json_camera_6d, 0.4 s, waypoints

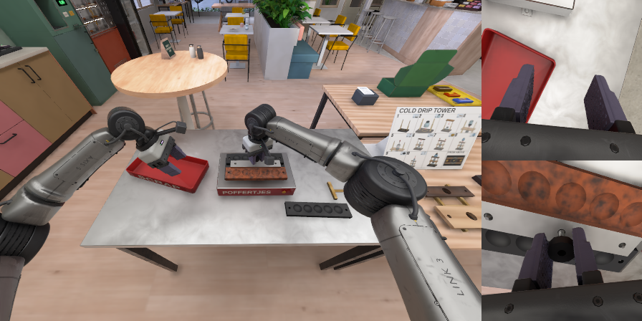R 59 -10 615, 0 66 75, -90 33 -29, 25. L -204 9 512, 45 58 68, 1 75 -66, 57. Base. Head 0 49. Camera 590, 0 -66 -75
{"right": {"position": [0.059, -0.010, 0.615], "rotation": [0.440, 0.677, -0.590, -0.898, 0.328, -0.293], "gripper": 0.025}, "left": {"position": [-0.204, 0.009, 0.512], "rotation": [0.894, -0.298, -0.335, 0.005, 0.755, -0.656], "gripper": 0.057}, "base": [0.000, 0.000, 0.000], "head": [-0.001, 0.851]}

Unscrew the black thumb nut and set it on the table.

{"right": {"position": [0.097, -0.023, 0.589], "rotation": [0.249, 0.730, -0.637, -0.969, 0.190, -0.160], "gripper": 0.000}, "left": {"position": [-0.159, 0.002, 0.525], "rotation": [0.894, -0.297, -0.336, 0.005, 0.755, -0.656], "gripper": 0.057}, "base": [0.000, 0.000, 0.000], "head": [-0.002, 0.851]}
